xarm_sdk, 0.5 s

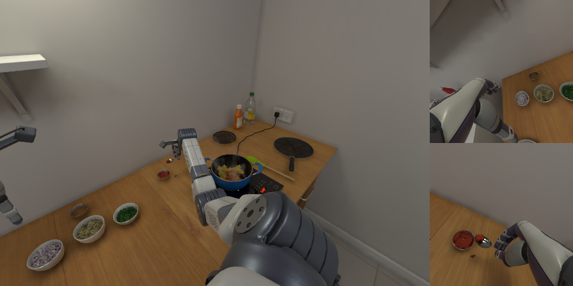R 600 -644 934, 10 -3 -99, 83 -55 10, 2, tips 15 39 125, 24 55 125, 6 55 126, -11 43 57, -22 41 52. L 619 -83 1167, 0 0 -100, -100 0 0, 96, tips 15 12 123, 21 -106 124, 4 -106 125, -13 -107 122, -28 -104 102. Base. Head -63 33. Camera 91 -79 1499, 38 -75 -55, -89 -46 0
right.set_servo_cartesian([600.5, -644.4, 933.5, 174.4, -1.6, 56.3])
right.set_gripper_position(15)
right.move_thumb(14.8, 38.7, 124.6)
right.move_index(23.8, 55.4, 125.2)
right.move_middle(6.1, 55.2, 125.5)
right.move_ring(-10.5, 42.8, 56.9)
right.move_little(-21.9, 41.2, 51.9)
left.set_servo_cartesian([618.8, -83.2, 1166.7, 179.9, -0.1, -89.9])
left.set_gripper_position(850)
left.move_thumb(15.1, 12.0, 123.1)
left.move_index(21.1, -105.7, 124.2)
left.move_middle(4.0, -106.2, 125.3)
left.move_ring(-12.5, -106.9, 121.6)
left.move_little(-28.1, -104.4, 102.2)
base.move(0.0, 0.0, 0.0)
head.move(-62.9, 33.1)

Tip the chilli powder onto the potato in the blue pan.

right.set_servo_cartesian([495.4, -678.6, 988.0, 174.3, 3.1, 56.2])
right.set_gripper_position(0)
right.move_thumb(14.8, 48.3, 121.6)
right.move_index(23.1, 51.7, 123.7)
right.move_middle(5.5, 49.6, 122.7)
right.move_ring(-10.7, 43.0, 56.8)
right.move_little(-21.4, 40.8, 52.2)
left.set_servo_cartesian([618.8, -83.4, 1166.7, 180.0, 0.0, -90.0])
base.move(0.1, 0.1, 0.0)
